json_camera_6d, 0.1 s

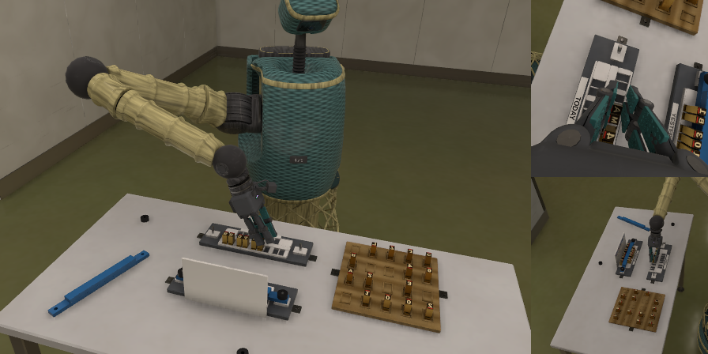R -1 159 1271, 39 86 33, -28 46 -84, 18. Base. Camera 1703, 2 -87 -49
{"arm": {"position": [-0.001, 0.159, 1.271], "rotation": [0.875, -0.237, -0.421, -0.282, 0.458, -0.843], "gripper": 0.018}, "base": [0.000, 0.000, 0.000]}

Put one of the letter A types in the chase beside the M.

{"arm": {"position": [-0.001, 0.163, 1.272], "rotation": [0.876, -0.237, -0.421, -0.281, 0.458, -0.843], "gripper": 0.000}, "base": [0.000, 0.000, 0.000]}
